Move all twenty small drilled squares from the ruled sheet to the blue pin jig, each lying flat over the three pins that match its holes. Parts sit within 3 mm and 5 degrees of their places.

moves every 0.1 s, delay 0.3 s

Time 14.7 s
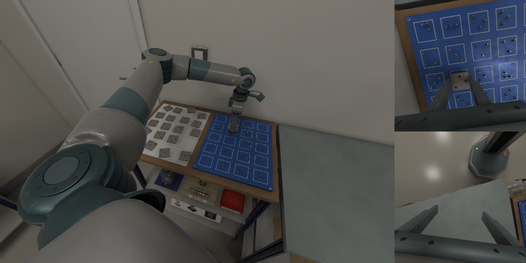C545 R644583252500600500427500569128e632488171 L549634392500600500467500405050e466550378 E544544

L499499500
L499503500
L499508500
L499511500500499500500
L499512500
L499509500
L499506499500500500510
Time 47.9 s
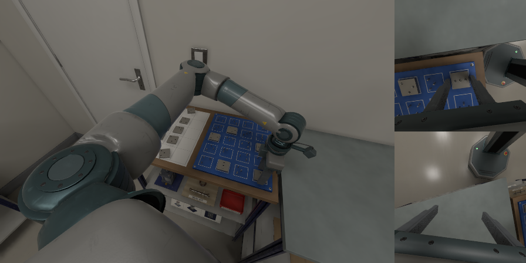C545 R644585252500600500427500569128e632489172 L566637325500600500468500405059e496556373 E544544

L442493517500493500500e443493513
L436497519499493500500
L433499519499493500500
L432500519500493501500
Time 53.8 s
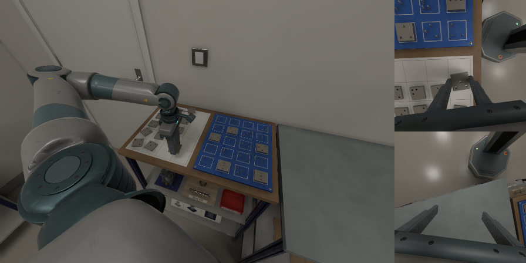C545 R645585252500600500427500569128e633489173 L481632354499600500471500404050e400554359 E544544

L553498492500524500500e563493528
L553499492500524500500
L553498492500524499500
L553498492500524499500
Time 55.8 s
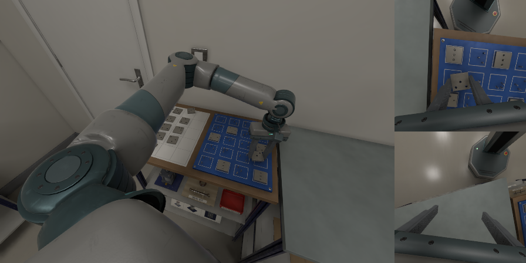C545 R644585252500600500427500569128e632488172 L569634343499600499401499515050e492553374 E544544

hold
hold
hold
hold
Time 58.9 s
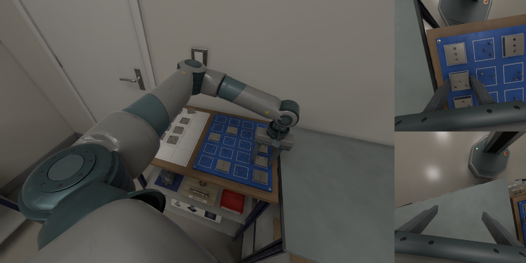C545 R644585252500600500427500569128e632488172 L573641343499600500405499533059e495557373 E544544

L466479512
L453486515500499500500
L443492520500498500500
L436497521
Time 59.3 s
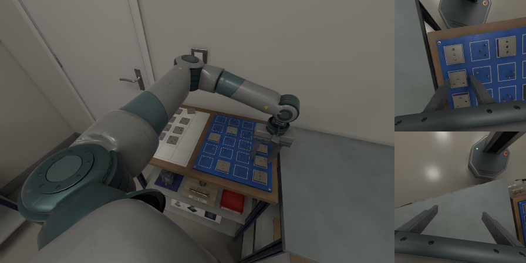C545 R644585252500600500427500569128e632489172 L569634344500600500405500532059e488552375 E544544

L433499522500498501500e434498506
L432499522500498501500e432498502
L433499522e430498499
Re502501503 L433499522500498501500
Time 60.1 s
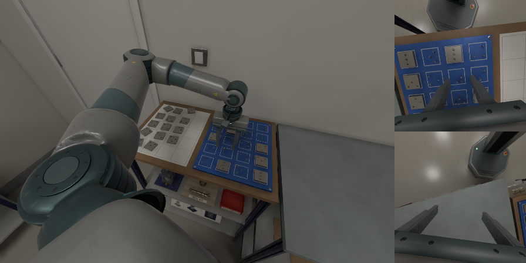C545 R644585252500600500427500569128e633489172 L528632358500600500404500528059e443551377 E544544

L433501522
L433502522500498501500
L433504522500498501500
L434506522500498501500
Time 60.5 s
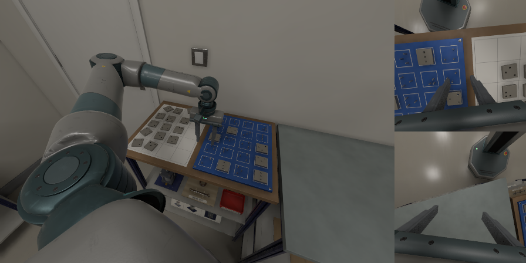C545 R644585252500600500427500569128e633489172 L506631366501600500404501526059e418552369 E544544

L440508520
L448509517500498501500
L461509512
L473508508
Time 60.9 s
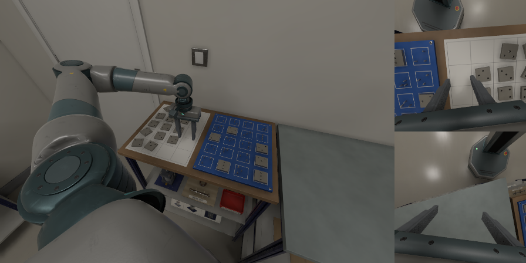C545 R645585252500600500427500569128e633489172 L483633374500600500403500524059e398554358 E544544

L485505504
hold
hold
hold
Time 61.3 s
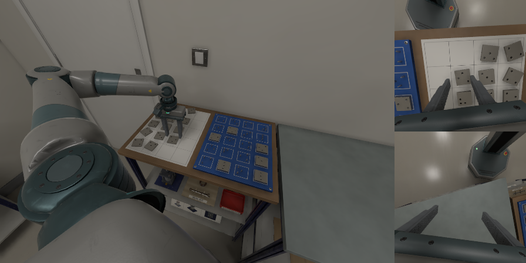C545 R645585252500600500427500569128e633489172 L471637378500600499403500523059e391555352 E544544

hold
hold
hold
L501499498
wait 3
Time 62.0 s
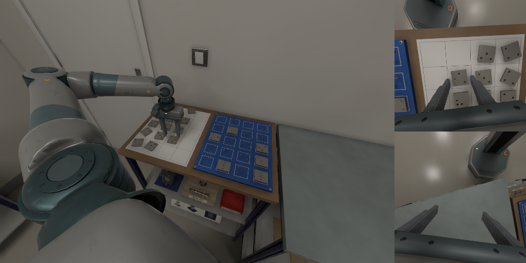C545 R645585252500600500427500569128e633489172 L470637379500600500403500523059e391555352 E544544

hold
L500506499
L501513499
L501517499
L501516498
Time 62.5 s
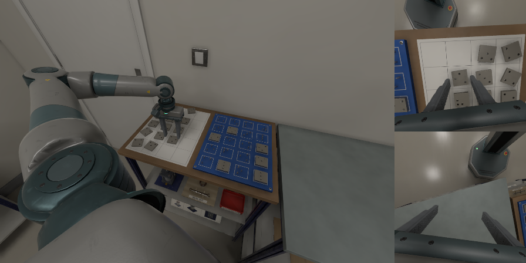C545 R645585252500600500427500569128e633489172 L470637378500600500403500523059e391555352 E544544

L500511498
L500507499
hold
hold
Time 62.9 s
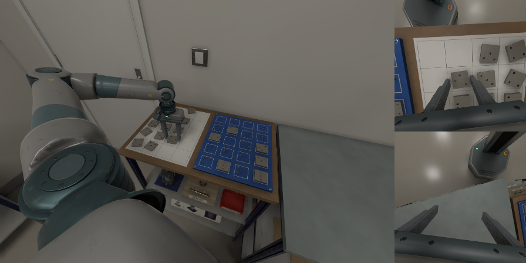C545 R645585252500600500427500569128e633489172 L470643378499600499403500523059e392555353 E544544

hold
L500499499500499500482
hold
hold
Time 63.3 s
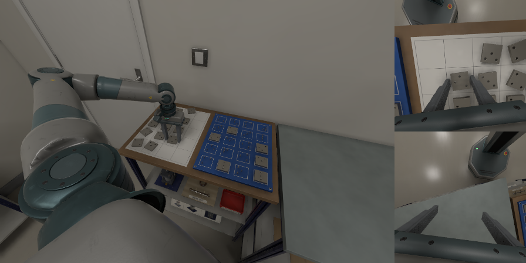C545 R645585252500600500427500569128e633489172 L470644378499600500403500523059e392556353 E544544

hold
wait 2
L500491499
L501484498500499500500
L509476496501492499500
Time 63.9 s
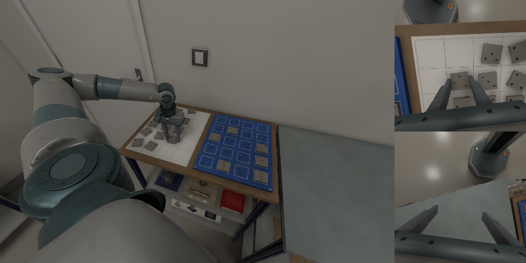C545 R645585252500600500427500569128e633489172 L470644378499600500402500522050e392556353 E544544

L519472492501484500500
L534473487500478500500
Re501501502 L547477483500476500500e537493528
L557484479500475500500e548491533
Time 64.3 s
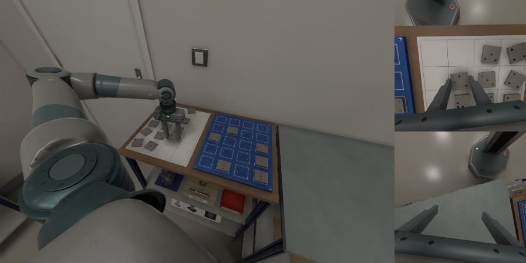C545 R645585252500600500427500569128e633489172 L473638378500600500401500514050e393555353 E544544

L563489477500475500500e558491536
L566494475500475500500e562493535
L566499476500475499500e567497532
L560504478500475499500e562498526
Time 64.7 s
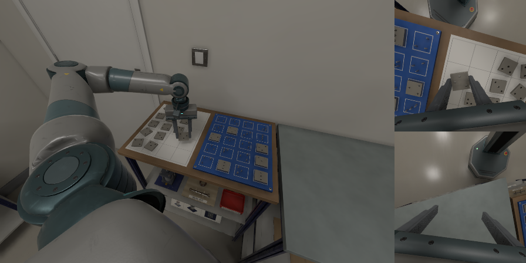C545 R645585252500600500427500569128e633489172 L490632372499600500401499485050e407553363 E544544

L552507480500475499500
L539509484500474499500
L527507489500473499500
L514505494500467499500
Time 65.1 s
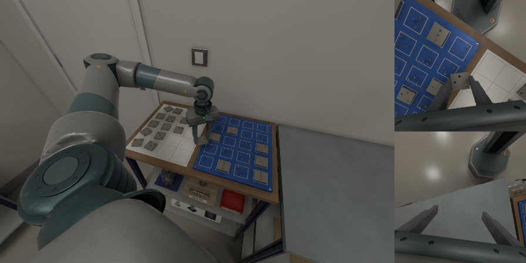C545 R644584252500600500427500569128e632489172 L511633364499600500410499457050e428551373 E544544

L506502497500460499500
L501500499500454500500
L500499499500455500500e503500501
L500499499500467500500
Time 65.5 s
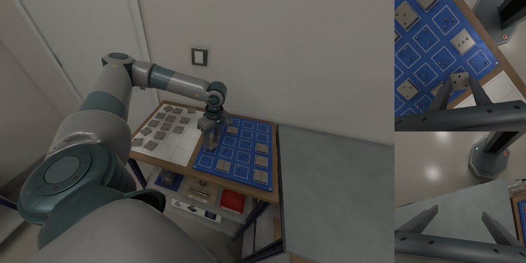C545 R644584252500600500427500569128e632489172 L518635362500600500431500427050e435553375 E544544

hold
hold
hold
L499498499
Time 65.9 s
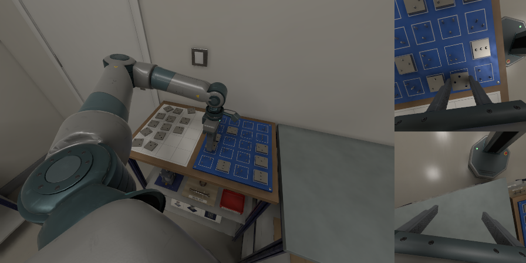C545 R644585252500600500427500569128e633489172 L518636362500600500467500406050e435553375 E544544

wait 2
L499503499
L499508500
L498512500
L499513500
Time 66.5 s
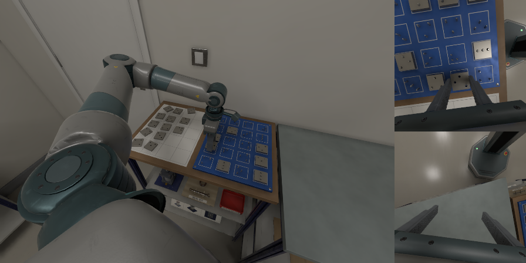C545 R644585252500600500427500569128e633489172 L518636362500600500468500405050e435553375 E544544

L499510499
L499507499500500500510
L499502499500500500508
hold
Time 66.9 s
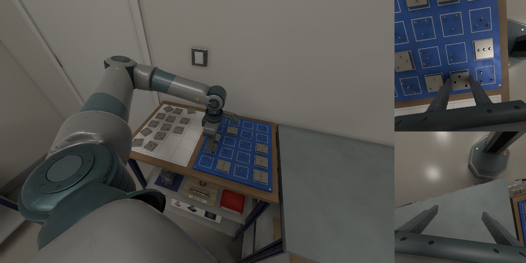C545 R644585252500600500427500569128e633489172 L518640362500600500468500405050e435555375 E544544

hold
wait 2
L500492499
L499485500
L493477504
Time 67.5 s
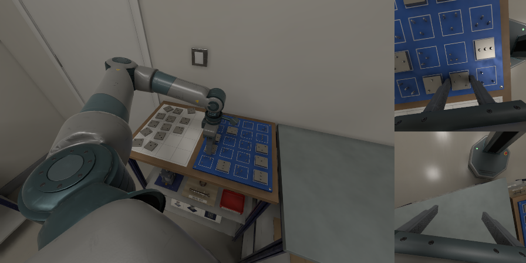C545 R644585252500600500427500569128e633489172 L518641362500600500468500405058e435556375 E544544

L486474510500499500500
L475478519
L466485527500498500500
L459493533e460497485
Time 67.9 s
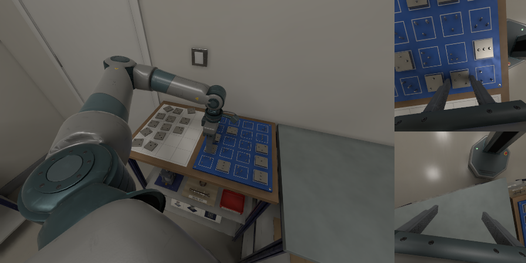C545 R644585252500600500427500569128e633489172 L517636363500600500468500405058e432553375 E544544

L455497536500498500500e459498483
L452500538500498500500e460500482
L452502539e463502482
L451504539501498501500
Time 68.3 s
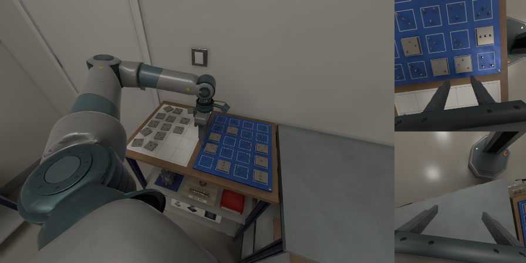C545 R644585252500600500427500569128e633489172 L506632372500600500469500405058e419552370 E544544

L452505538501498501500
L456508535501497501500
L462509530
L472509523501498500500
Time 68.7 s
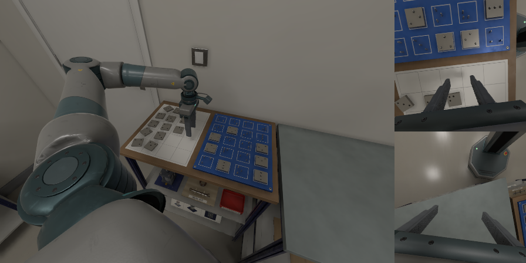C545 R644584252500600500427500569128e633489172 L490632385500600499472499404058e407553363 E544544

L480508515
L489505508
hold
hold
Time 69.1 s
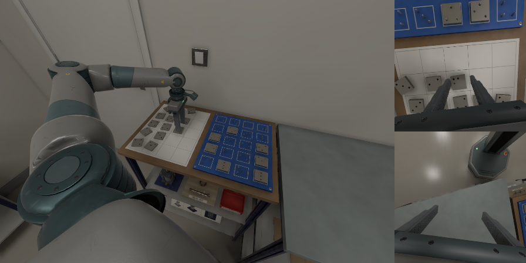C545 R645584252500600500427500569128e633489172 L478636395500600499474500403058e401554360 E544544

hold
L500506499500499500500
L500513499
L500517499
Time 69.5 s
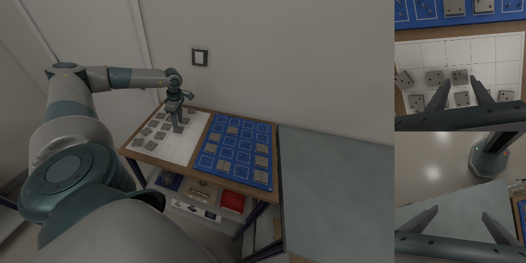C545 R645584252500600500427500569128e633489172 L476637397500600500474500403058e400554359 E544544

L500515499
L500511499
L499507499
hold
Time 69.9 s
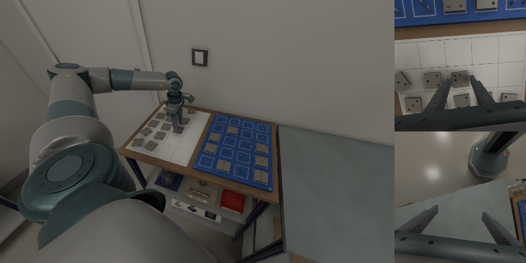C545 R645584252500600500427500569128e633489172 L476642397500600500475500403058e401555360 E544544

hold
hold
L500499498500500500482
hold
